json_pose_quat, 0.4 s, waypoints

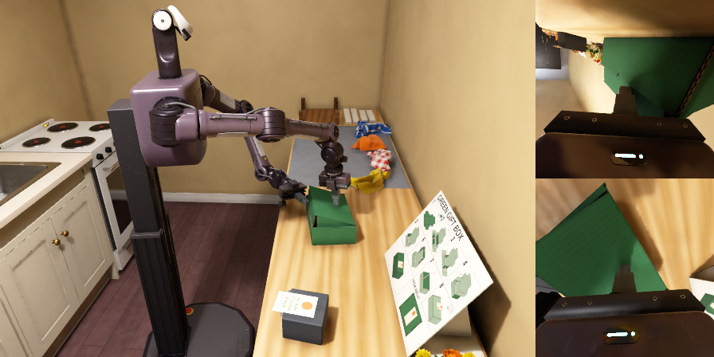R 614 9 109, 11 -1 -99, 84 -53 10, 0. L 500 52 90, 47 -88 -7, 87 47 -12, 0. Base. Camera 326 -1267 870, 2 89 -45, 100 -4 -4
{"right": {"position": [0.614, 0.009, 0.109], "rotation": [0.032, 0.874, 0.483, 0.046], "gripper": 0.000}, "left": {"position": [0.500, 0.052, 0.090], "rotation": [0.561, 0.339, 0.649, -0.387], "gripper": 0.000}, "base": [0.000, 0.000, 0.000]}

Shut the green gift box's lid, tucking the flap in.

{"right": {"position": [0.611, 0.010, 0.107], "rotation": [0.029, 0.873, 0.484, 0.043]}, "left": {"position": [0.492, 0.056, 0.098], "rotation": [0.552, 0.334, 0.656, -0.393]}}
